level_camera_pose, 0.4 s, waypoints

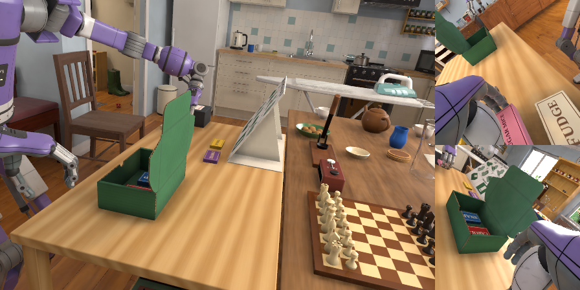R -285 316 520, 22 96 14, 81 -27 52, 52, tips 15 13 125, 21 80 125, 4 80 125, -13 81 122. L -88 400 1262, 0 100 0, 16 0 99, 70, tips 16 -3 125, 21 -88 125, 4 -88 125, -12 -88 121. Base. Camera 1230, 4 36 93, 99 -11 0
R429579380522596514581473552052t500500500i500500500m500500500r500500500 L478600565500600500516500599070t500500500i500500500m500500500r500500500 B500500500

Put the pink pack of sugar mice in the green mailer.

Rm500499500 L470591533500600500477500597055t499481500i500511500m500505500r500502500
